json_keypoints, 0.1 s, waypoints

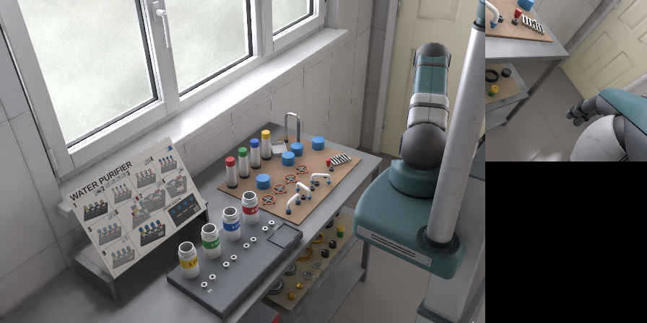R 176 -250 94, 0 0 -100, 36 -93 0, 96, tips 15 -12 123, 21 106 124, 4 106 125. Base. Camera -246 973 1166, 56 -60 -57, -76 -65 -6
{"arm": {"points": [175.3, -249.9, 213.7, 154.5, -195.7, 93.7, 196.8, -303.7, 93.7], "thumb": [15.0, -12.0, 123.1], "index": [21.2, 105.6, 124.3], "middle": [4.0, 106.3, 125.3]}, "base": [0.0, 0.0, 0.000]}

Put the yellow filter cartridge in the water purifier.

{"arm": {"points": [175.2, -250.0, 196.9, 154.6, -195.8, 76.9, 196.8, -303.8, 76.9]}}
